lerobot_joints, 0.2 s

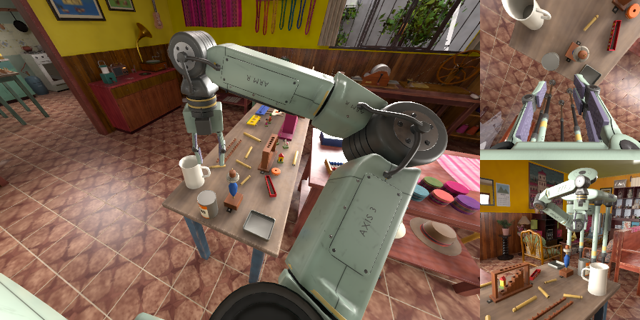R joints 26 117 -64 109 -55 103 66, 533 236 295, -1 0 -100, 46 -89 0, 48. Torso joints 537. Base. Camera 235 31 584, 71 27 -65, 36 -93 0
{"j1.pos": 26.4, "j2.pos": 116.7, "j3.pos": -63.9, "j4.pos": 108.8, "j5.pos": -55.2, "j6.pos": 103.0, "j7.pos": 65.7, "grip.pos": 40, "t1.pos": 536.9, "forward.pos": 0.0, "left.pos": 0.0, "turn_left.pos": 0.0}

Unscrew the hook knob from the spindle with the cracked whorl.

{"j1.pos": 28.2, "j2.pos": 117.0, "j3.pos": -65.7, "j4.pos": 108.1, "j5.pos": -55.9, "j6.pos": 101.7, "j7.pos": 87.4, "grip.pos": 40, "t1.pos": 536.9, "forward.pos": 0.0, "left.pos": 0.0, "turn_left.pos": 0.0}
